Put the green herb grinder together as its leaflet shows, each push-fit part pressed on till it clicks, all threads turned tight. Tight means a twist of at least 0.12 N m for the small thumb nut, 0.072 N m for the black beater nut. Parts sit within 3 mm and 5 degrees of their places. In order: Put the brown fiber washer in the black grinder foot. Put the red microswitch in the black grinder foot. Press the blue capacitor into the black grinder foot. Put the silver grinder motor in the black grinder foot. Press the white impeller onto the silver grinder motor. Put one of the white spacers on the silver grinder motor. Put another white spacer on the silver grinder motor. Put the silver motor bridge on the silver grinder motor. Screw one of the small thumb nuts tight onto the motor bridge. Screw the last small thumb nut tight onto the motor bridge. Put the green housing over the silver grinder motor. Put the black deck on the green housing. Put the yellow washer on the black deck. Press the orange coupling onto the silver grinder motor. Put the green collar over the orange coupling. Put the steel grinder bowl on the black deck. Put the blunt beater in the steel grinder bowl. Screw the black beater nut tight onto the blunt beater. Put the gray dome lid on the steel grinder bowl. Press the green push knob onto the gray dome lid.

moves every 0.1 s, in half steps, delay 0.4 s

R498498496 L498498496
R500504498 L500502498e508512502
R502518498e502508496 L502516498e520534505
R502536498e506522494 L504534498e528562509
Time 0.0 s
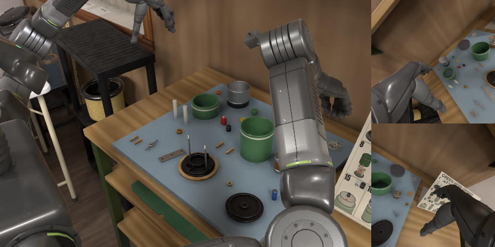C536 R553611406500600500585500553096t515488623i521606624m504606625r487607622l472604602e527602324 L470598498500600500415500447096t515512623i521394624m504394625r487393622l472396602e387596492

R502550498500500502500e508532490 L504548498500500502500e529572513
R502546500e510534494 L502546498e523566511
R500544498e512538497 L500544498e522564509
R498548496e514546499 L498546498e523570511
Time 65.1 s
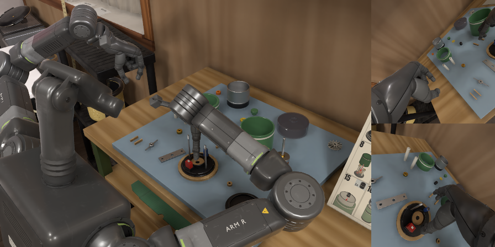C536 R501662454500600500546500589096t515489623i523606624m506599626r490540566l479539560e540638376 L449635504500600499413500451011t515472624i515435625m506456574r490460566l478461559e358622501

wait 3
R500476498t500504501i500499500m500499500
R502454498t500512501i500493501m500493500
R502440498500502500500t500517501i500488501m500488500
R506442496500504500500t500514501i500486501m500488500
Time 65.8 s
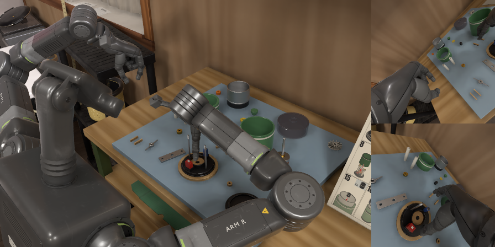C536 R501662454500600500546500589096t515488623i524606624m506606625r490540566l479539560e540638376 L449635504500600499413500451011t515472624i515435625m506456574r490460566l478461559e358622501

R524444491500510500500t500513500i500488500m500488500
R547450486500514500500t500506500i500488500m500488500
R575454482500518500500t500504500i500491500m500489500
R593458477500518500500t500503500i500495500m500495500
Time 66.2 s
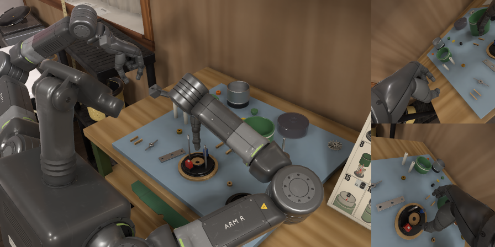C536 R502652454500600500547500588075t515504624i523593625m506595625r490540566l479539560e539632377 L449635504500600499413500451011t515472624i515435625m506456574r490460566l478461559e358622501

R603464473500516500500t500505500
R608470471500514500500t501521497i499491499m500491498r500501498l500500498
R609478473500516500500t500502500i500498500m500498500r500501500l500499500
R607484473500516500500t499495500i501502500m500501500r500500501
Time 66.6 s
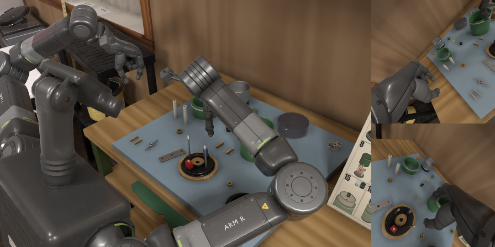C536 R515643451500600499557500582055t515511624i523581626m506582625r490540566l479539560e541628371 L449635504500600499413500451011t515472624i515435625m506456574r490460566l478461559e358622501

R599494475500516498500t499490501m500504501l500500501
R587504476500516498500
R563518481500516500500
R541526488500514500500
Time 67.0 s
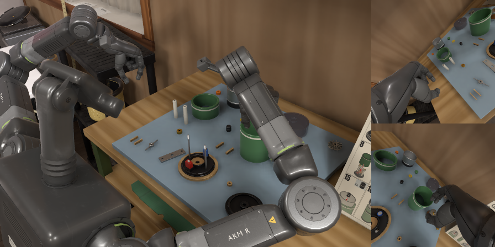C536 R537638446499600499565501576045t515518624i523578625m506579625r490540566l479538559e543628362 L449635504500600499413500451011t515472624i515435625m506456574r490460566l478461559e358622501

R518530493500510498500
R504528496
R498518498
R500506498500500500500
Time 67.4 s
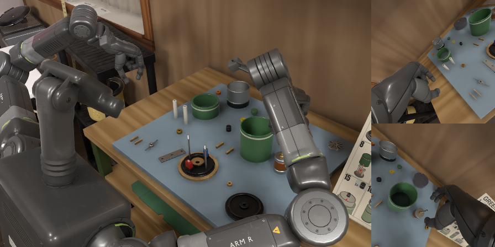C536 R550640442499600499572501569051t515514624i524580625m506580625r490540566l478539560e544629358 L449635504500600499413500451011t515472624i515435625m506456574r490460566l478461559e358622501

hold
hold
hold
hold
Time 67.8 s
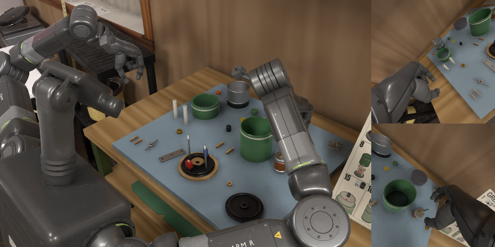C536 R552645442500600499574501567052t515514624i524580625m506580625r490540566l478539560e545632356 L449635504500600499413500451011t515472624i515435625m506456574r490460566l478461559e358622501

hold
R496518498
R496538498
R498562496
R500572496
R500574496
R498560496
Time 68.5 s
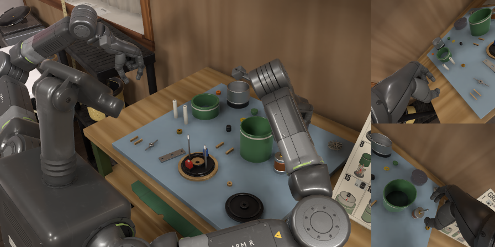C536 R552646442500600499574501567052t515514624i524580625m506580625r490540566l478539560e545633356 L449635504500600499413500451011t515472624i515435625m506456574r490460566l478461559e358622501

R498544498
R500526498
R500510498
hold
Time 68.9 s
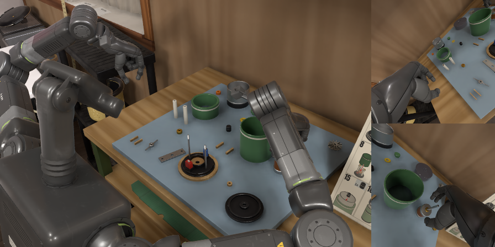C536 R552660442500600499574501567052t515514624i524580625m506580625r490540566l478539560e546640353 L449635504500600499413500451011t515472624i515435625m506456574r490460566l478461559e358622501

hold
Rt500504500i500497500m500497500
Rt500506500i500495500m500495500
Ri500495500m500495500
